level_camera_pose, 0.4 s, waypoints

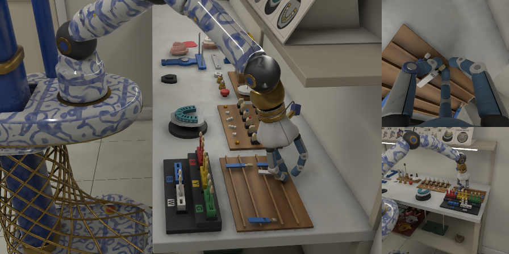R 225 572 752, 31 95 -6, 31 -16 -94, 15, tips 0 -16 146, 13 8 147, -13 8 147. Base. Camera 596, 0 52 86, 100 0 0
R556643438531595494531484406015t500500500i500500500m500500500 B500500500

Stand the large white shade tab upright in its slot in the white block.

R556643438531595494531484406000t500504499i495496498m504497498
